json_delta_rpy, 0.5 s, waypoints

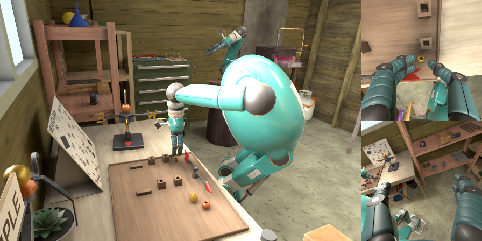R 285 -295 361, 70 51 -50, 48 -85 -21, 126, tips 0 -75 146, 12 74 147, -12 74 147. L 274 459 57, 0 0 -100, 47 -88 0, 24, tips 0 21 146, 12 -20 147, -12 -20 146. Base. Camera 20 1261 525, 26 -89 -37, -96 -29 2

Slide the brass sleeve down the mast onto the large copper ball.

{"left": {"position": {"x": 0.4, "y": -0.8, "z": -33.2}, "thumb": {"thumb_x": 0.0, "thumb_y": 0.3, "thumb_z": 0.1}, "index": {"index_x": 0.0, "index_y": -0.2, "index_z": 0.6}, "middle": {"middle_x": 0.0, "middle_y": -0.1, "middle_z": -0.1}}, "base": {"forward": -0.1, "left": -0.2, "turn_left": 0.0}}
